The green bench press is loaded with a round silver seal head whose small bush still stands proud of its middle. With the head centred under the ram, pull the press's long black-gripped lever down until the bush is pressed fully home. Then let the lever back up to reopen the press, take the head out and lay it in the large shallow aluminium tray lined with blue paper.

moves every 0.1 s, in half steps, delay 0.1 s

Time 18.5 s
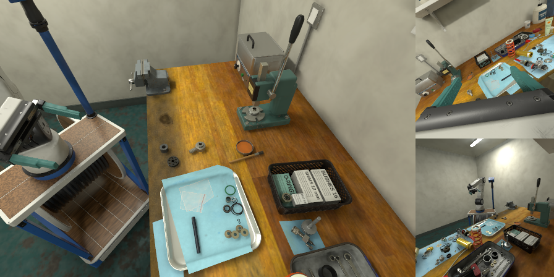C550 R426589320596529495490519402110

hold
R506500505
R517500515500500500497
R537498530498498501500
R559498547498498501497
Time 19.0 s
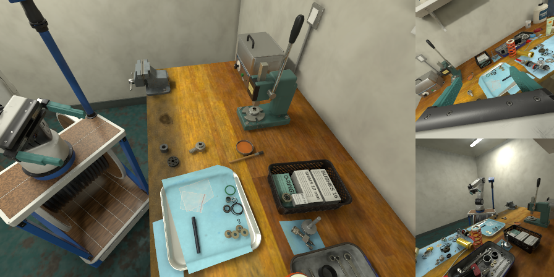C550 R429589322595529495490519402107

R574498559496496505500
R580498564495492506497
R584500566494490509500
R585500568491490511497
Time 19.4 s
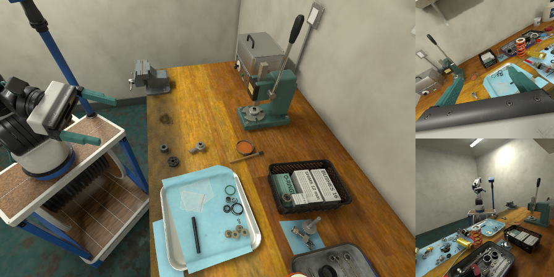C550 R445589335594533498493515401101

R586500570489488512500
R586500570489486512500
R585500568491486511500
R585500568491488511495
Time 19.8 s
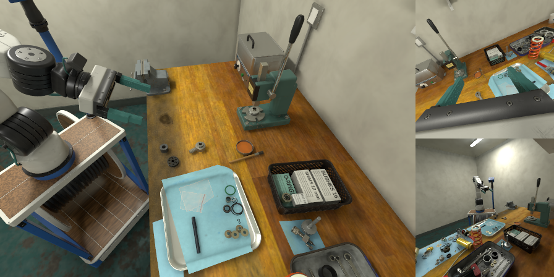C550 R464589350591542504501507400098

R582500567489488512500
R580498564491488511497
R579498562491488511500
R581498566491486511500
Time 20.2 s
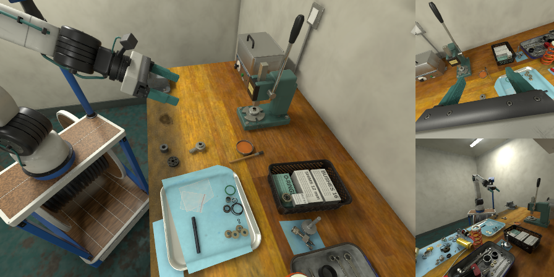C550 R482589364586550508509500400090

R581498568491486511500
R582500567491488511495
R582500567489488512500
R582500567489488512497
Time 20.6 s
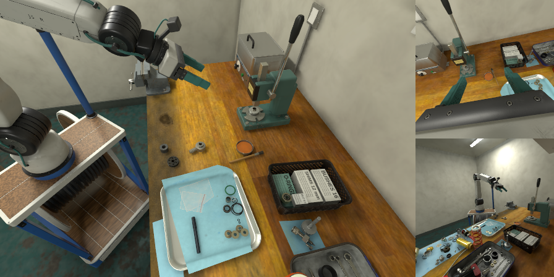C550 R500589379580559512519493402085

R582500567491488511500
R582500567491486511497
R581500566491488511500
R583500565492490510500
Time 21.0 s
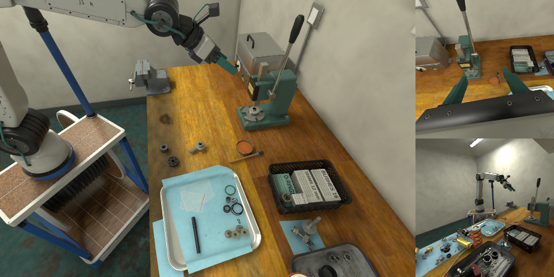C550 R518589394573567514530488405079

R582498563495492506500
R577498559497494502497
R560498549
R540498531500500500500
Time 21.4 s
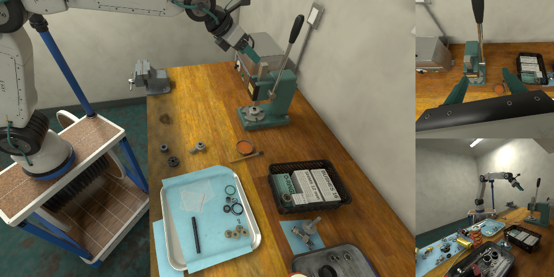C550 R535589408569571515535485407076

R521496517500500500500
hold
hold
hold
R500498500
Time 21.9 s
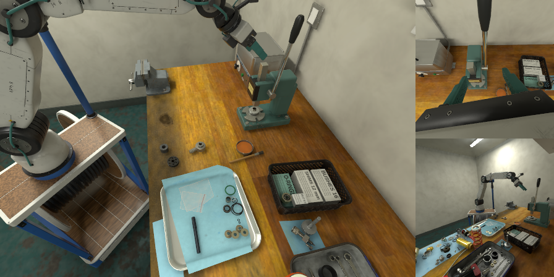C550 R539589411569571515535485407076

R503490501501500497500
R511482502502500496494
R535474505501500494500
R563470510500500490488
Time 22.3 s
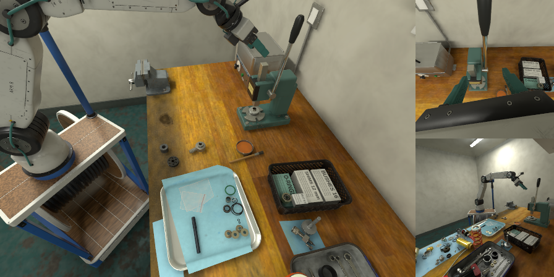C550 R541586411570570515535486407076

R582472517503500486500
R591474520504500485480
R596476520503502483500
R597476518504502481490
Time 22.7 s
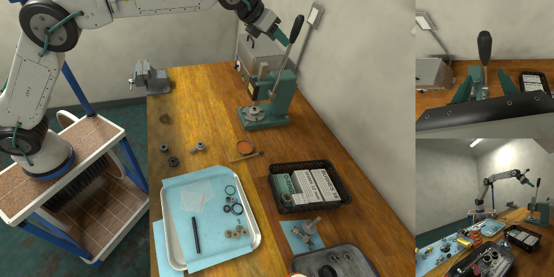C550 R560580415576563516533484407056

R590480518505500479500
R581484515505500479500
R556486511503500483500
R533492506502500489500
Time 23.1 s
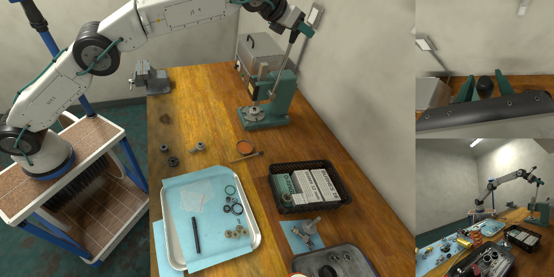C550 R578576419584551518530482406046

R514492503
R506500501501500497497
R500498500501500497497
hold
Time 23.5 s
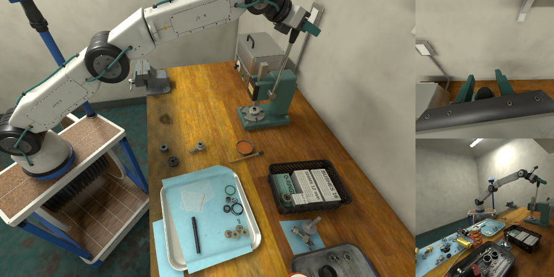C550 R581575419586547518530482406046

R500500500500500500460
R498498501498500501460
R498500501498500501490
R500498500497500499490
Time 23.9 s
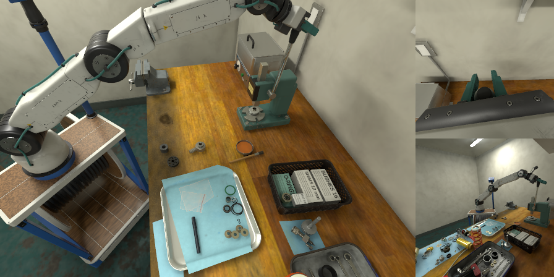C550 R581575419586547518529483406029

R500498500497500499490
hold
hold
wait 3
R489500498494500502500
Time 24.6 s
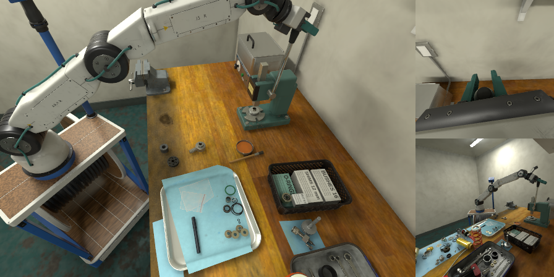C550 R581575419586547519529484406029

R472500495493500505500
R442506489491498511500
R413512482489496520500
R393522478489496522500
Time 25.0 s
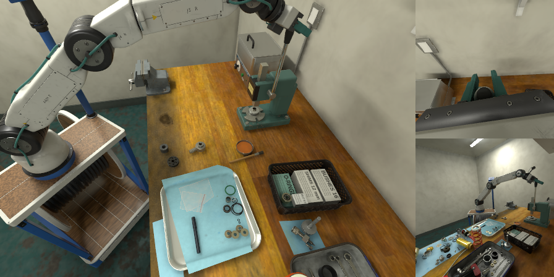C550 R573575418584552518529486406029

R387532476486498526500
R387542476485498527500
R389550476485498527500
R394558476485500527500
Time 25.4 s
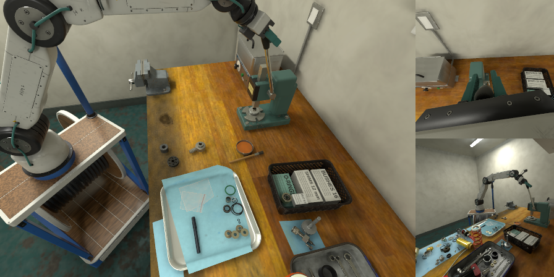C550 R549582413573566518534488407027

R398564475485502525490
R404572476484502523490
R406580479488502528476
R411586483493500532500
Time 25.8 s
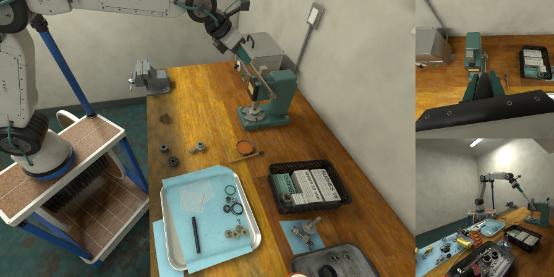C550 R528596408562578513536486408025

R418588486497500531500
R429586488500498529500
R439580493505494528500
R452568497506494523500
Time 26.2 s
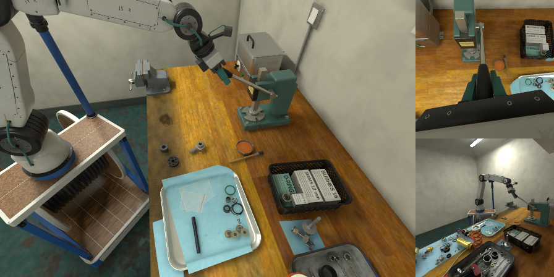C550 R514613405551586505534485407027

R462560497505492518500
R467558498505492514500
R469566497
R473568499
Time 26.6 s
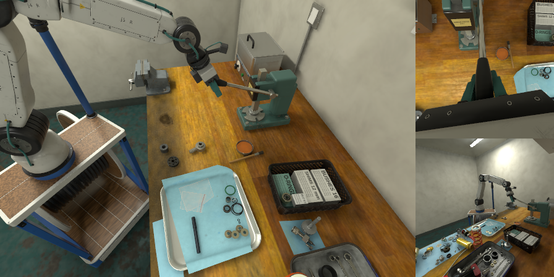C550 R507624403542590505534489407028

R476570500
R478570500
R483570500
R486572500
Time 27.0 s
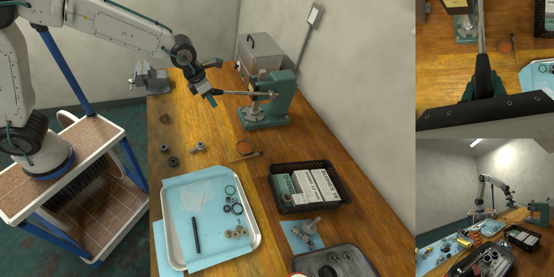C550 R504636403542591506535490407028

R488572501
R492564503
R494552502
R497536502
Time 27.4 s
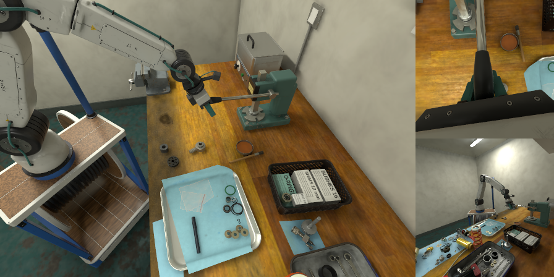C550 R503646403542590507535491407028

hold
hold
R497518502
R498500501
R501466502
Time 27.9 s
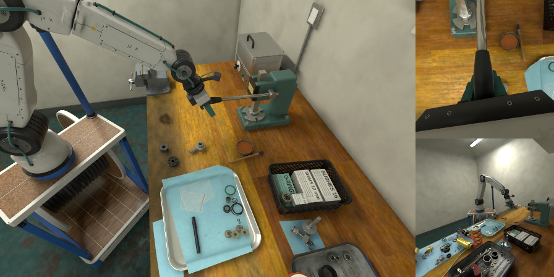C550 R503646403541591507535491407028

R507428503501492497500
R516398506
R526394506499492496500
R538396510502492492500
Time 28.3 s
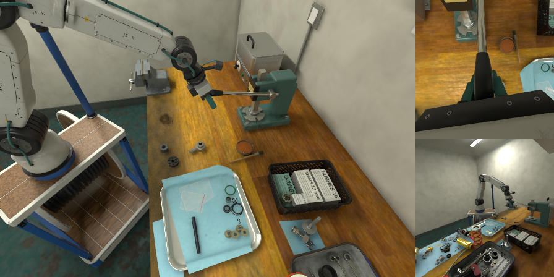C550 R504633403540591507535492407029

R549398512503492486500
R559402515504492481500
R567406517504492478500
R576412519506492477500
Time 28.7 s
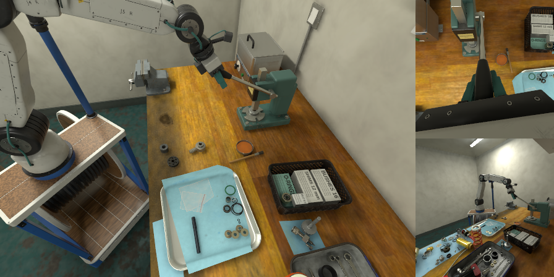C550 R514612405547588507534489407027

R580418521509492477500
R586426524510490476500
R593430523509494474500
R600434522507498471500
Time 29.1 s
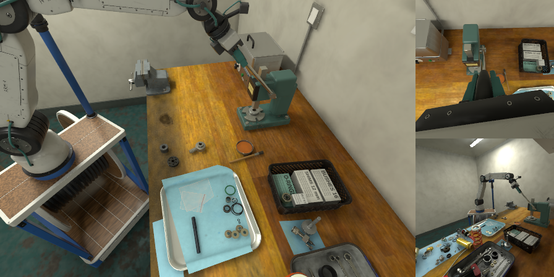C550 R530594409560580511536487408025

R606440520505504468500
R611448517502508464500
R612456515497512463500
R609466515496512466500
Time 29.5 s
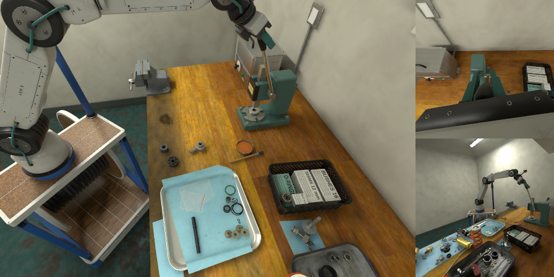C550 R551582414570568521538490408026

R599474514497510468500
R577484510496508476500
R549492505495508482500
R527496501
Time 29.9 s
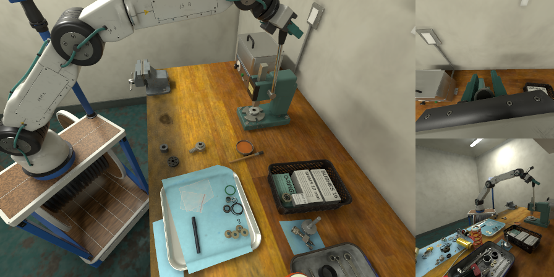C550 R570576418580556521534487407028

hold
hold
hold
R503500498494502495528
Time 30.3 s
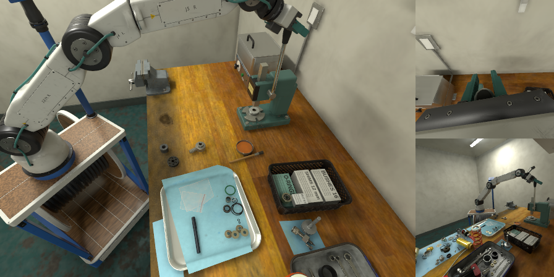C550 R573575418582553520532486406028

hold
hold
hold
hold
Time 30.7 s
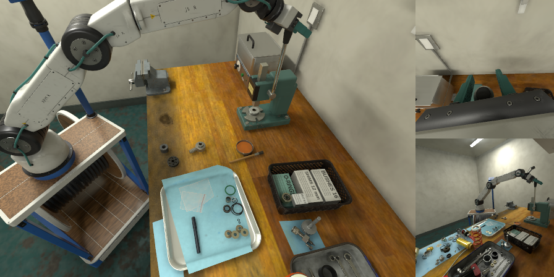C550 R573576418583552519531484406056

hold
R492502498498500501500
R478504496499500506500
R456510492498500511509
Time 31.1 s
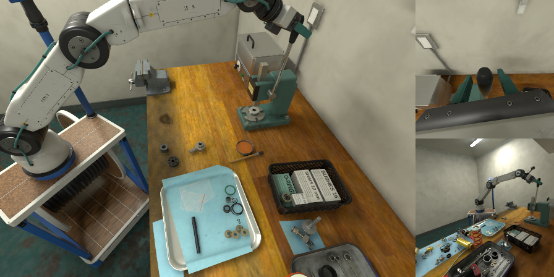C550 R572576418583553518531483407056

R429520488500500517500
R409532487502498521516
R403546489504496519500
R409558494510496515500
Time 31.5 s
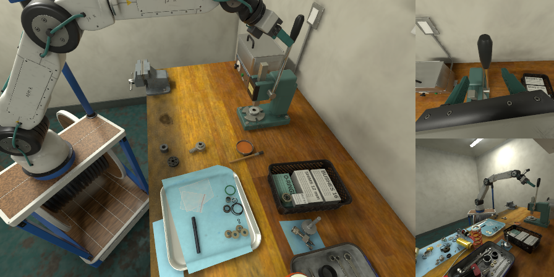C550 R556582415576562519534487407072

R419568502516498506500
R432580507519500499500
R444588514518504498500
R460596515517508496500
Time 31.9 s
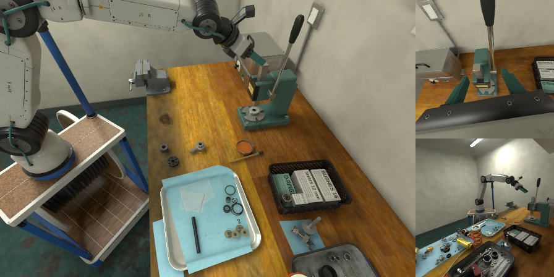C550 R539597416574562527535499406072

R472600519514510495500
R485602520509514496500
R491602523505516494500
R496600522503518493500
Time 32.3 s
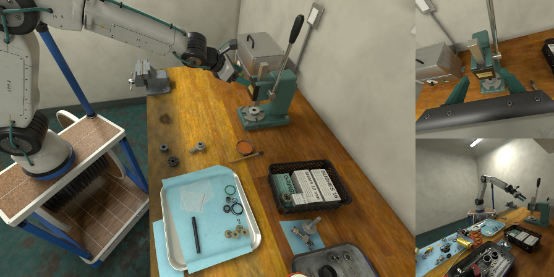C550 R534619420579556525526507404072

R495594518499520496500
R496590515496520498500
R502596513492520498500
R510600515491518501500
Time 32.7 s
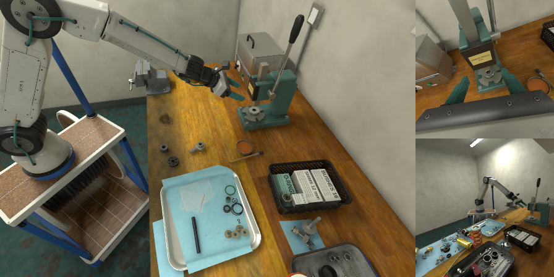C550 R533640424583554513512505401072

R523596516492514503500
R531582510495508503500
R529558507
R521530503
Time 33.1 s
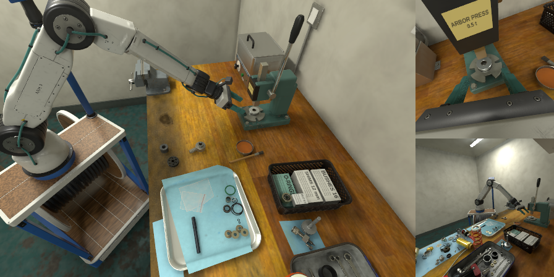C550 R539660427583556503503500400072

R510512500
hold
R500498500
hold
R503500501
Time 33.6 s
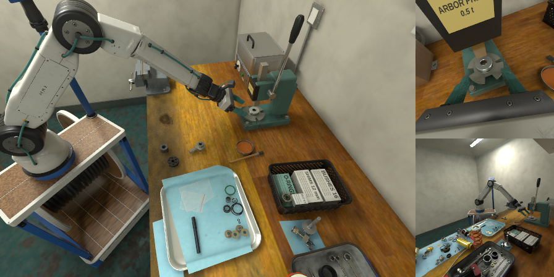C550 R541662427583556503503500400072

R512504499
R526510499500500500496
R544514501
R553516500
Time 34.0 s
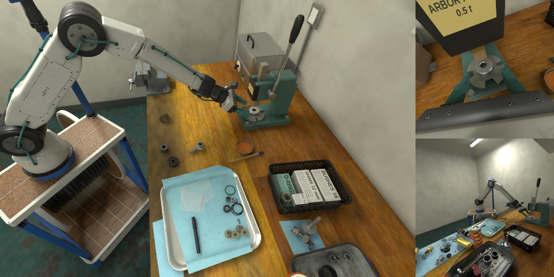C550 R545664427583556503503500400072

R543514500
R527506501
R513500501
hold
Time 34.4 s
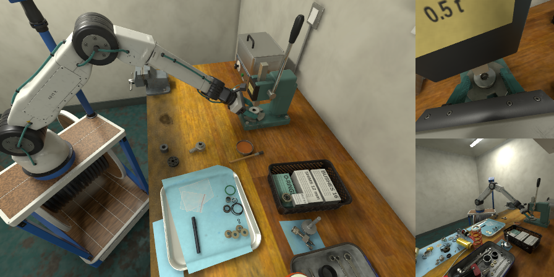C550 R553667427583556503503500400068

hold
R500500500500500500460
R500500500500500500460
R500500500500500500460
R500498500500500500460
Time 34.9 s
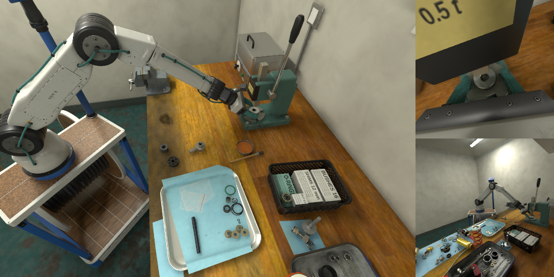C550 R553667427583556503503500400067

R500498500500500500460
R500498500500500500490
R498496501500500500490
R493488500500500500490
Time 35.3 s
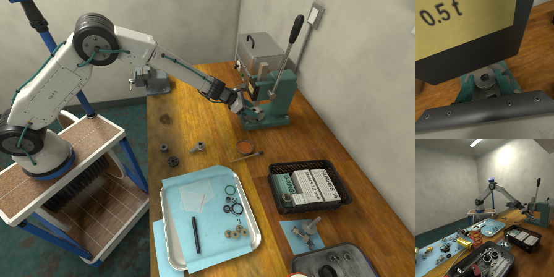C550 R553666427583556503503500400045

R480480499
R456474499
R431476499
R418478498
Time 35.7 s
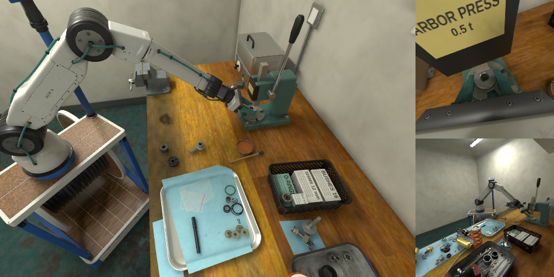C550 R548663427583556503503500400045

R423484497
R443488498
R466494499
R486498500
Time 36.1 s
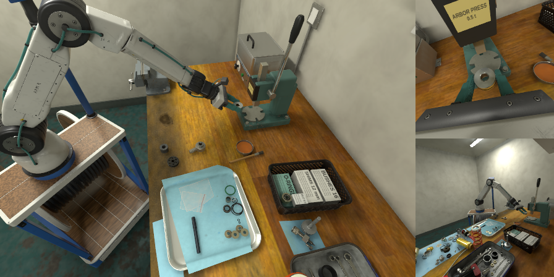C550 R533659426583556503503500400045

hold
hold
hold
R497500485
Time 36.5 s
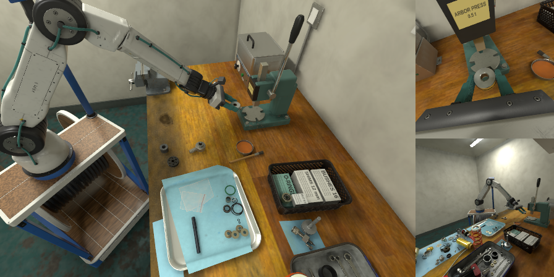C550 R531658426583556503503500400045

R493498468
R489498442500502500500
R485500421500504500500
R481500401500508500500
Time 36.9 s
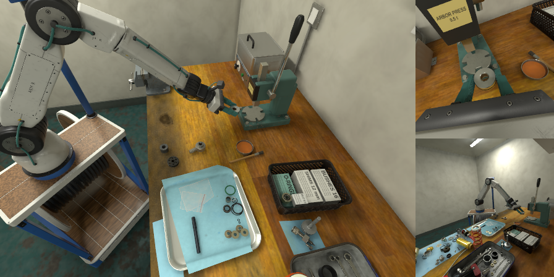C550 R529658417583556502502500400045

R479500395500512500500
R480500393500516500500
R480500393500520500500
R480500393500522500500
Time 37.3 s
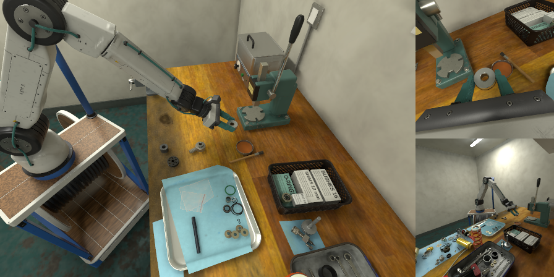C550 R525659394583556494493501400045

R477500392498522501500
R477500392498520501500
R479500391500520500500
R479502391500522500500
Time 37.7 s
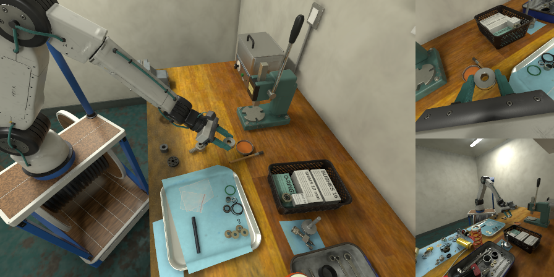C550 R520658370581556481477500403045

R479500391499522498500
R477500392498520501500
R477500392498520501500
R478500394500522500500
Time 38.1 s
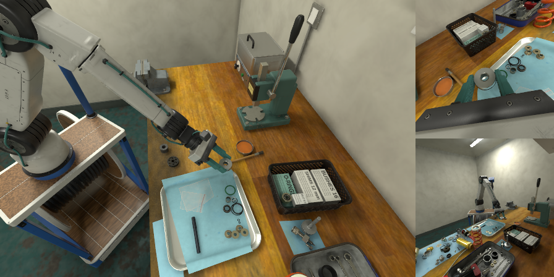C550 R516659346577556469462500407045

R478500394500522500500
R478502396500520500500
R478506401499518498500
R482512406499514498500
